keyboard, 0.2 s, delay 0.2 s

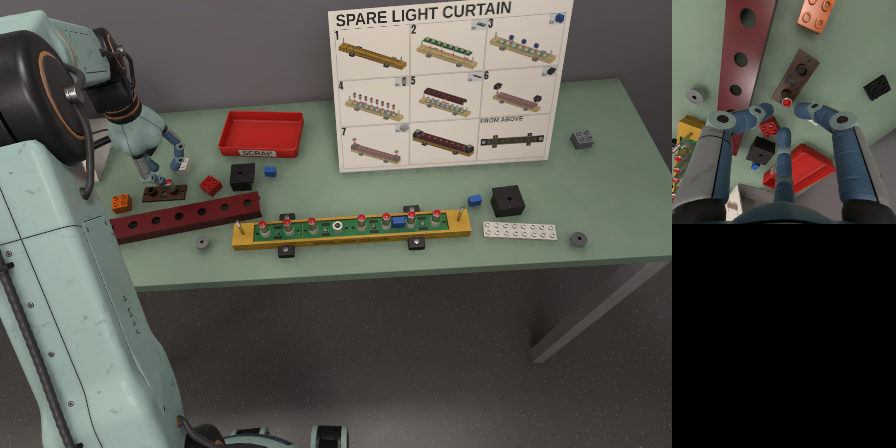R -381 641 535, 0 100 0, -3 0 100, 29, tips 0 -22 147, 19 11 147, -19 11 147. Base. Camera 722, -6 85 53, 100 7 0

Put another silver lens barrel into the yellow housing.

> f1
